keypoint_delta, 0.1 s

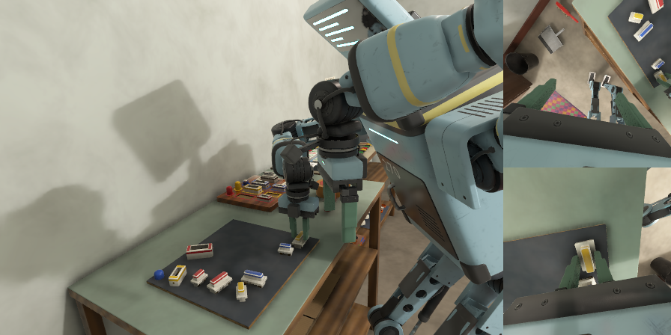R 104 497 862, 1 100 0, 86 -1 -50, 27. L 132 271 517, 0 100 0, -2 0 100, 110. Base. Camera 539, -3 30 95, 100 9 0

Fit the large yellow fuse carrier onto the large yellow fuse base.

R500500500524500486477500514 B500500500
